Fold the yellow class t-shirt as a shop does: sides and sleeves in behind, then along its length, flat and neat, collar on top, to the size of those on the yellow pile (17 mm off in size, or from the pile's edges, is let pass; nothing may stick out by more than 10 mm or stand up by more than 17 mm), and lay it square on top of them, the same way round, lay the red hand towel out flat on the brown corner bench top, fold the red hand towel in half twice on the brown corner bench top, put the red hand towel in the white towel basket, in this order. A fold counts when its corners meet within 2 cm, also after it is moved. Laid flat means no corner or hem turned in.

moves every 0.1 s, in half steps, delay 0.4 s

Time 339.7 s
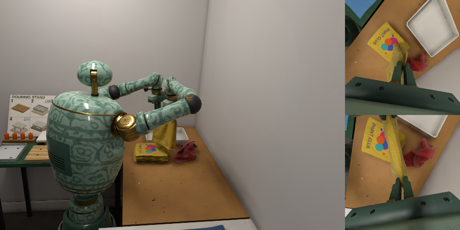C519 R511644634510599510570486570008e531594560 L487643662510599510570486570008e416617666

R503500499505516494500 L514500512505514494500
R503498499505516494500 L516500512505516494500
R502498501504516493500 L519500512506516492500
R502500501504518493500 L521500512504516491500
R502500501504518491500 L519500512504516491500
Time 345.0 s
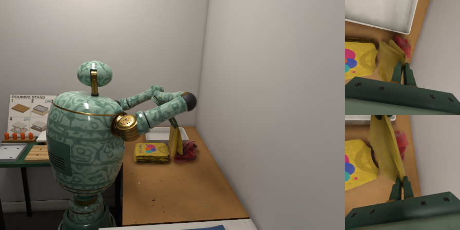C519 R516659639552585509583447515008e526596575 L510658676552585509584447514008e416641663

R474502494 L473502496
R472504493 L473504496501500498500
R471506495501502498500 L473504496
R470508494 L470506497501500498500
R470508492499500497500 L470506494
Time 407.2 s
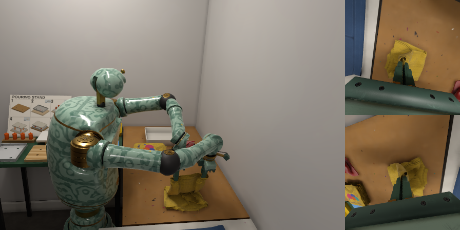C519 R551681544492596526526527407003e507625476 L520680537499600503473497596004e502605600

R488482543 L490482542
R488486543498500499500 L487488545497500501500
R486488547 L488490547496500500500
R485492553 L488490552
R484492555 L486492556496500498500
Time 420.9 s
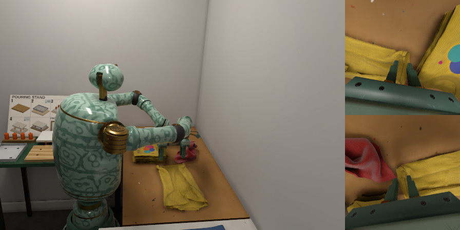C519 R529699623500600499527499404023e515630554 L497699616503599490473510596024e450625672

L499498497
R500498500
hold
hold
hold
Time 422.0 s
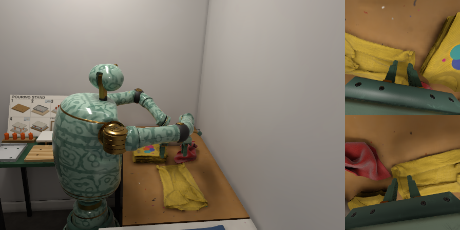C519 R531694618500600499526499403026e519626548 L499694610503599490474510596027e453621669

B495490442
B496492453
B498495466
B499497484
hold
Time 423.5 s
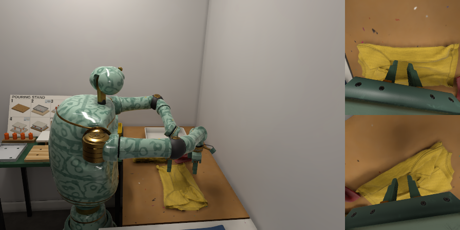C519 R544694571500600499499499400026e514626507 L511694575500599490502510599027e484621643

R492510449504494502500
R490510444502492501500
R490510439503492499500
R490510439504492500500
R490510439504492502500
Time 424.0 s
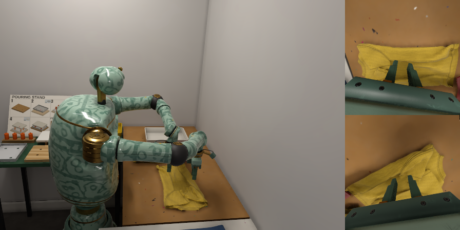C519 R542696561499600502504502400029e515627495 L511694575500599490502510599027e484621643

R490510439502492501503
R489510441502490501500
R490510444504492502500
R491508446504492502500
R493508452502492501500
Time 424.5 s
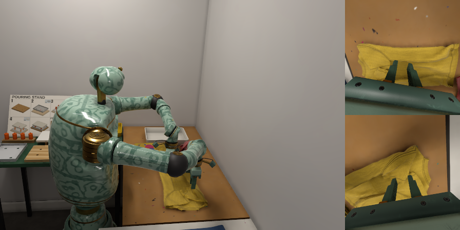C519 R540699543499600505512505401032e514628474 L511694575500599490502510599027e484621643

R493508456502494501500
R494506463502496501500
R495504471500496500500
R497504479500498500500
R497502487
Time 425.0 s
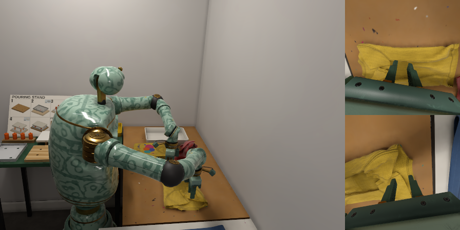C519 R538702530498600507519508402032e511629462 L511694575500599490502510599027e484621643

R496500494
R499498497500498500500
hold
hold
R497504501500502500500
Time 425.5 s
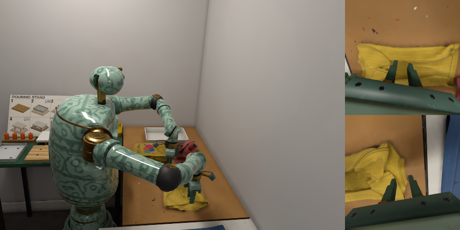C519 R537703524498600508521509403032e508630456 L511694575500599490502510599027e484621643

R496512500
R496520500498502499500
R496526498496502498500
R495530497496504498500
R495530497
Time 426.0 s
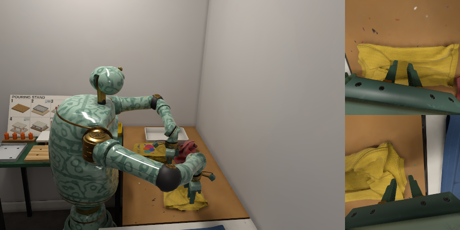C519 R537704523498600508521509403032e508630456 L511694575500599490502510599027e484621643

R496528498498502499500
R496526498498502499500
R497522501
R497518501
R498514499
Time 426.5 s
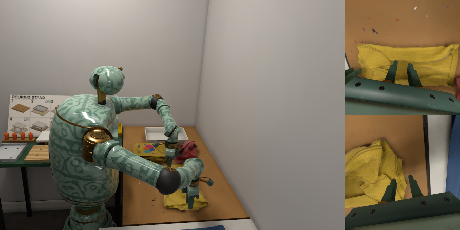C519 R536711523499600506519506402032e508633457 L511694575500599490502510599027e484621643

R500512500
R500508500
R500506500
R498506499
R498506499
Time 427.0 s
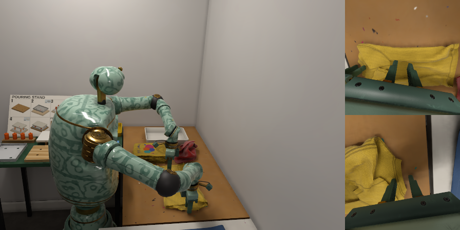C519 R536717523499600505518506402032e508636458 L511694575500599490502510599027e484621643

R498508499
hold
hold
R499506502502500501495
R498504504502500501490
R496504507504500500500
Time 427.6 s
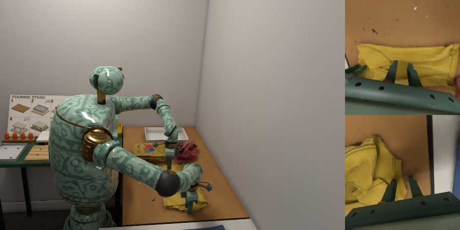C519 R536717523499600505519505402032e508637458 L511694575500599490502510599027e484621643

R497502510504500500494
R496504512506500501500
R497502510506500501493
R497504510506500501500
R497502510506500501497
R497502510506500501500
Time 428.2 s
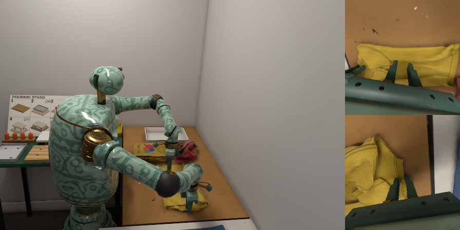C519 R536717524499600506518506402018e508637458 L511694575500600490502510599027e484621643

R496502507506500501497
R497502505506500501500
R498502504
R499502506504500502500
hold
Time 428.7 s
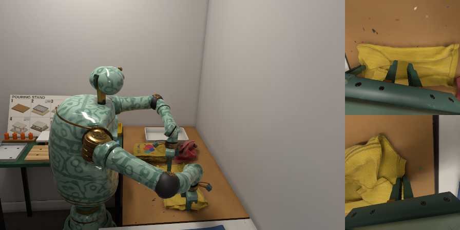C519 R535717525498599510518510402006e508638458 L511694575500599490502510599027e484621643

R497502505
hold
hold
hold
R499500502
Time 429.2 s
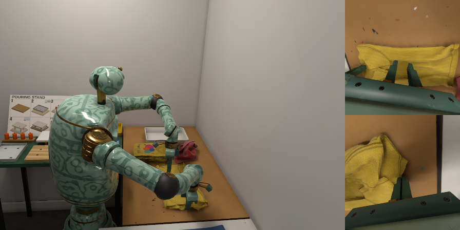C519 R535717526497599514518514403002e507639457 L511694575500599490502510599027e484621643

R500496500
R501490498503500499500
R500484496504500500500
R501482494504500500500
R502484492504500500500
R501486494504500502500
R501486494504500502500
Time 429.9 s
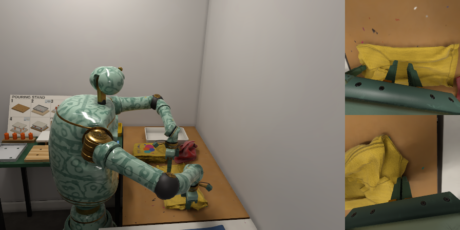C519 R535717527497599514518515403002e507639457 L511694575500599490502510599027e484621643

R501484494506500501500
R502484492506500501500
R502486492506500501500
R502486492506500501500
R501486494506500501500
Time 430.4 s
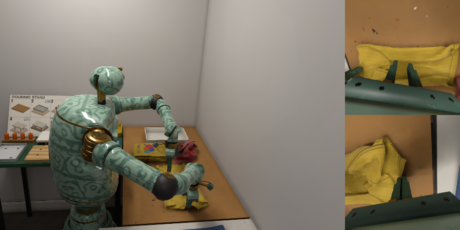C519 R536712525496598519518519403002e505637452 L511694575500599490502510599027e484621643

R501486494506500501500
R501490494
R501492494504500502500
R500492496
hold
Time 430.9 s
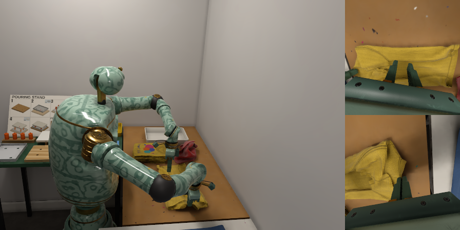C519 R536709523496597524518524405002e504636449 L511694575500599490502510599027e484621643

R500496500
R500498500
hold
hold
hold
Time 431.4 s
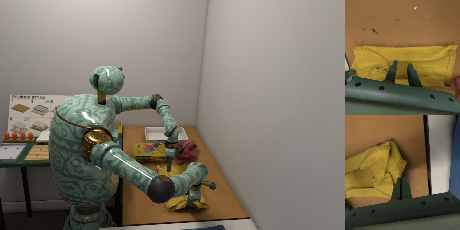C519 R537707522495596527517527405002e503636447 L511694575500599490502510599027e484621643

R500502500
R500506500
R499510497
R499514497
R499516497
R501518498
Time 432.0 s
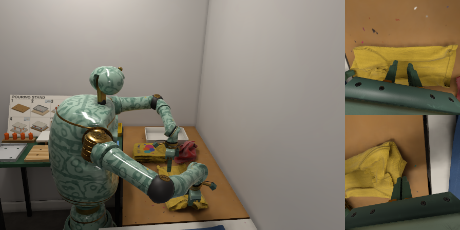C519 R537707522495596527517527405002e503636447 L511694575500599490502510599027e484621643

R502518496
R500516496
R499514497
R501514498496500498500
R502512496495500497500
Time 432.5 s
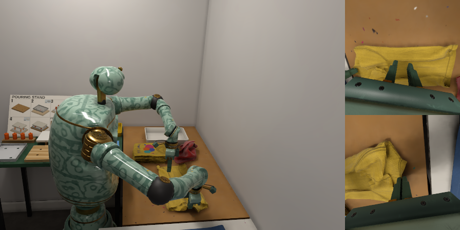C519 R537712521495596527517527405002e502638448 L511694575500599490502510599027e484621643

R502510496492500498500
R499508497492500498500
R499504497494500499505
hold
R499500497498500499507
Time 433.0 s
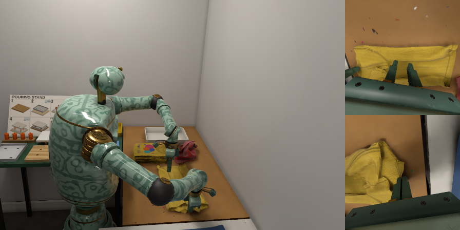C519 R537716520496597524518524405002e503639449 L511694575500599490502510599027e484621643

R500498496
R501498494497500501505
R500498491496500500500
R500498491494500499503
R500498491490500497500
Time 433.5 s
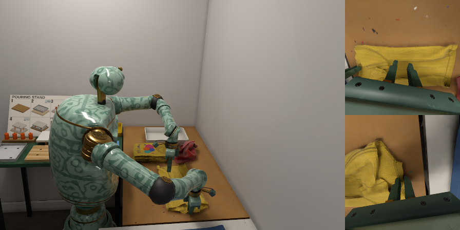C519 R538716519496598520518520404011e503639450 L511694575500599490502510599027e484621643

R502498492486500497500
R502498492486500497500
R502498492486500497500
R501496494490500497500
R498492495494500499500
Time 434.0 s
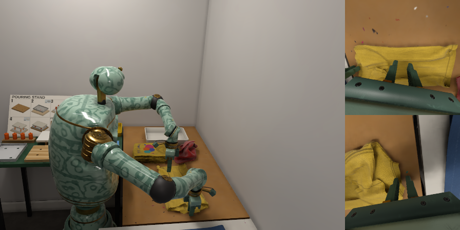C519 R538716517497599514518514403019e504638451 L511694575500599490502510599027e484621643

R499488497
R500484500498500499500
R500482504498498499500
R502478510498496499503
R505474521498494499500
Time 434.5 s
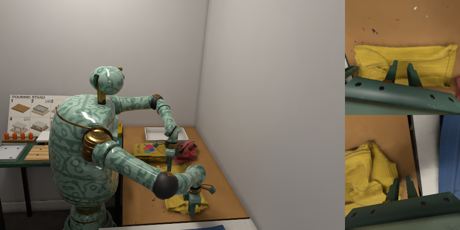C519 R538715515499600504518504402019e506635453 L511694575500599490502510599027e484621643

R509468527498492499500
R509466531497490501500
R510466534497490501500
R511466537498490499500
R511468537498490499504
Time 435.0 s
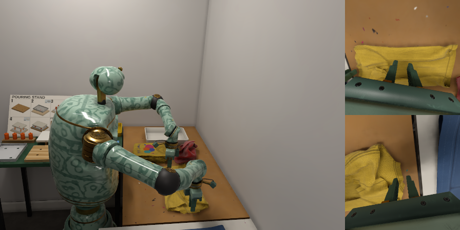C519 R539709519500600503522503402022e507633455 L511694575500599490502510599027e484621643

R510472534498490499500
R510474529498490499500
R505482521
R505488513500496500500
R501494507
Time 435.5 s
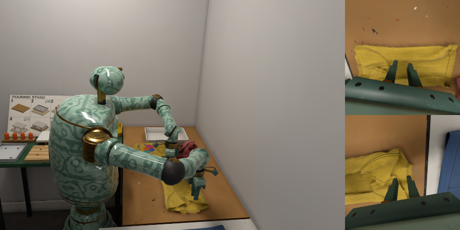C519 R543700529500600500532500405026e512627465 L511694575500599490502510599027e484621643

hold
hold
hold
B500500495
B501498481
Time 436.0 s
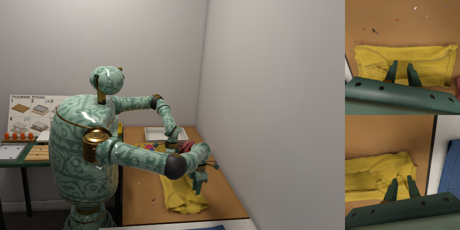C519 R544697532500600500535500406026e513626469 L511694575500599490502510599027e484621643

B501496463
B501494449
B502493443
B502494444
B501495454
B501497470
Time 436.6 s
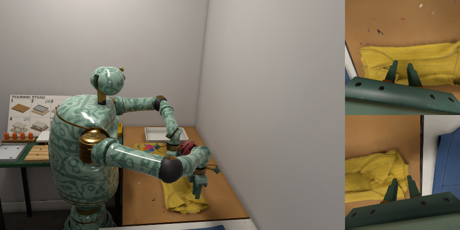C519 R543698521500600500528500404026e509626462 L514694566499599490510510599027e490621638

hold
hold
hold
hold
hold
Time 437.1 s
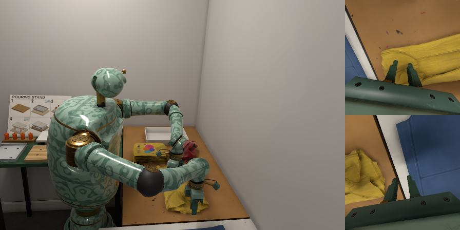C519 R538697496500600500512500401026e494626442 L517694545497600491526510596027e507621619

hold
hold
R500498500500498500500 L500500500500498500500
R501498498500496500500 L502500496502496501500
R503496499500492500500 L504502496502494501500
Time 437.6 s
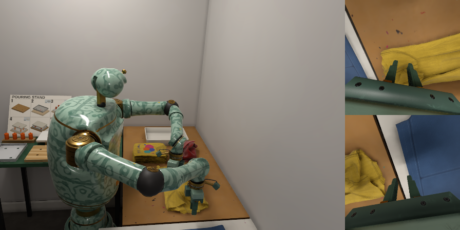C519 R539698497500600500512500401026e494626442 L517694546497599490526510596027e507621619

R507494499500488500500 L509504495502490501500
R509494500500484500500 L510504494504486502500
R510492498500480500500 L513504491504484502500
R511490496500478500500 L514506489504482502500
R513490497500476500500 L517508488506478501500
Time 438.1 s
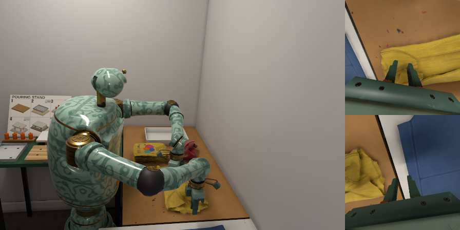C519 R539697497500600500517500401026e494625443 L518694545497600491522509597027e507621618

R513490497500472500500 L520510487506476501500
R513490495501470498503 L520508487506476501503
R515488496501472498500 L520508487506476501500
R515488496500470500500 L521510486506476501500
R515488496498470499500 L522510487506474501500
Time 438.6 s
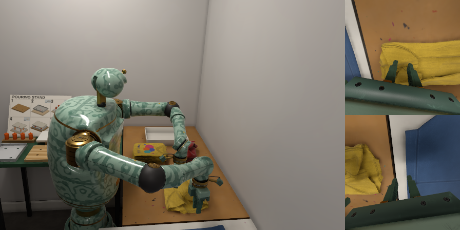C519 R543695496499600500537500407026e495623444 L522696543497600495504505600027e508621613

R515488496498470499500 L522510487506474501500
R515488496500470500500 L520508487506476501500
R515488496500472500500 L518510487506476501500
R515490496500474500500 L518508487507476499500
R513490497500474500500 L517508488505478498503
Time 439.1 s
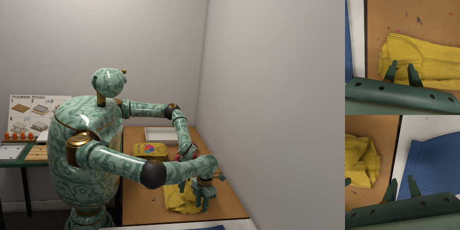C519 R547692495500600500564500423029e496620447 L529699539496600501478499598030e509621602

R510490498500476500500 L516506490504482500500
R510490498500480500500 L515506492504484500500
R510494498500484500500 L512506493504486497500
R508494497500486500500 L508504493503488499500
R503496499500490500500 L507502495503490499500
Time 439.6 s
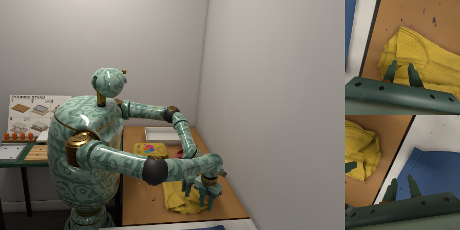C519 R551690494500600500580500439029e497619449 L534701536496600505460494591033e509622595

R502496501501494498500
L500500500500498500500
hold
hold
hold
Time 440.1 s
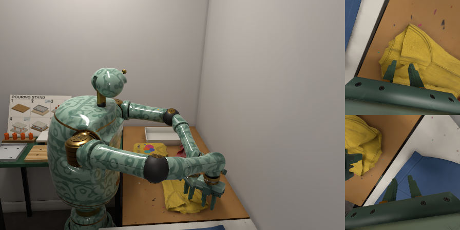C519 R553688494500600500587500451029e497618450 L537702534496600507449491586033e508623589

L500504500
L500508500498498499500
L499516502
L501522503499498497497
L501526503497496496500
L501528503496496498500
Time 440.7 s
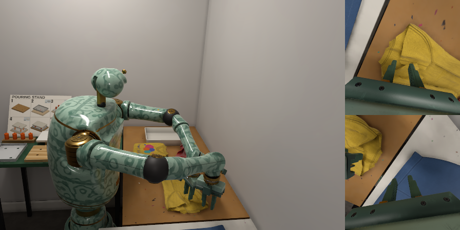C519 R553688494500600500587500451029e497618450 L537703535495600507449491586033e508624590

L501526503
L502524501498498499500
L500520500
L497518501
L498514499
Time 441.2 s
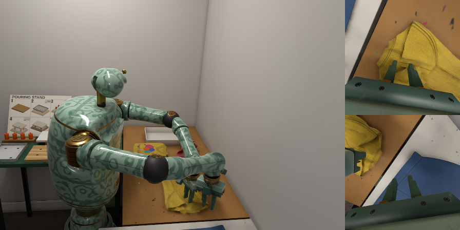C519 R553688494500600500587500451029e497618450 L538709535497600505447494584030e508627591

L498512499
L498508499
L500506500
L500506500
L498508499
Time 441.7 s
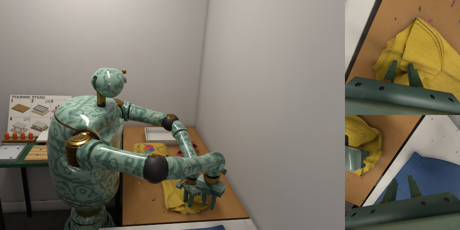C519 R553688494500600500587500451029e497618450 L538715535497600504446495584030e508631590

hold
L499510502
hold
hold
L500504500498500499500
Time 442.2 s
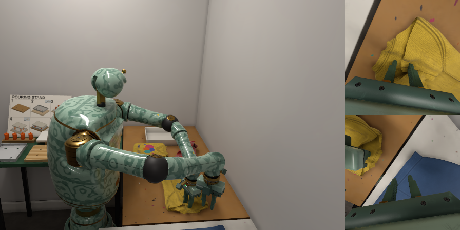C519 R553688494500600500587500451029e497618450 L538716535497600505446495584030e507632589

L500500500498500499495
L497500501498500499500
L496500503498500499496
L497500505
L497500505500500500497
L496500504
L496500504500500500495
L497500505
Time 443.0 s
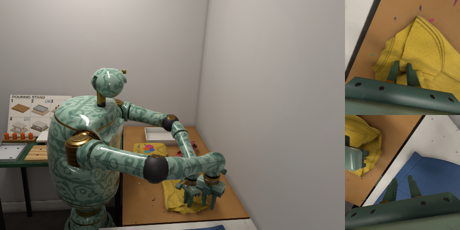C519 R553688494500600500587500451029e497618450 L538716536498600504446496584021e508632591

L497500505500500500497
hold
L496500503500500500497
L496500504
L496500504500500500495
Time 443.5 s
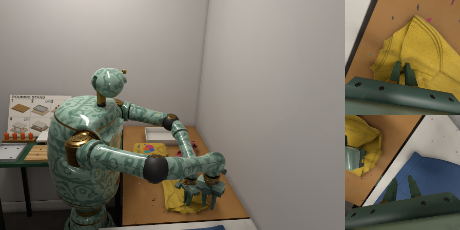C519 R553688494500600500587500451029e497618450 L537716537498600504446496584013e508631592

L497500505
L497500505
hold
hold
hold
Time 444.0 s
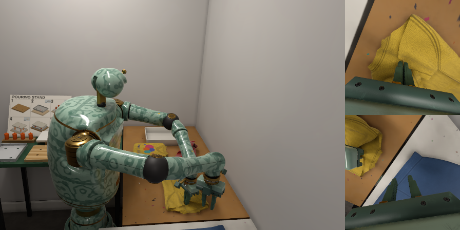C519 R553688494500600500587500451029e497618450 L536716538498600504446496584003e508631593

hold
L497498501
L497494501
L497488501
L496484500
L494482499
L495480497
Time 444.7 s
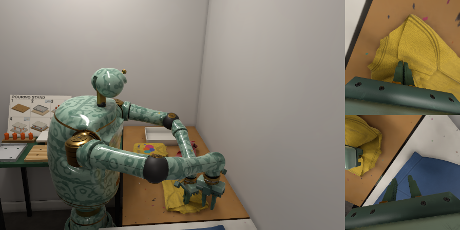C519 R553688494500600500587500451029e497618450 L536715538498600504446495584003e508630594

L496482498
L497484501
L497486501
L496490500
hold
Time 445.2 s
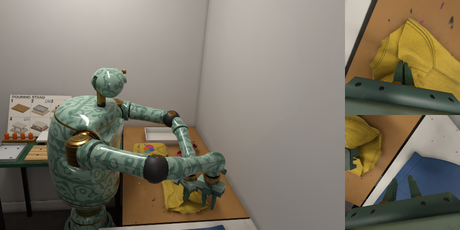C519 R553688494500600500587500451029e497618450 L535711538498600504446496584003e509627595

hold
hold
L496496498
L492492498499502497500
L486488497499504497500
L480486495501504498500
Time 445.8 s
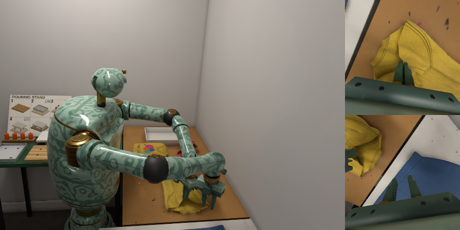C519 R553688494500600500587500451029e497618450 L534709538497600504446495584003e509626596

L477482493502504496500
L474480494500506496500
L471478495500508496500
L471480495500506496500
L472480493500506496500
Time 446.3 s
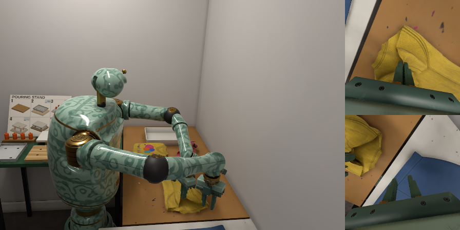C519 R553688494500600500587500451029e497618450 L531706537499600504448496585003e509624596

L472478493499508497500
L470476494499510497500
L469476496500510496500
L467476495498510495500
L466478492498510495500
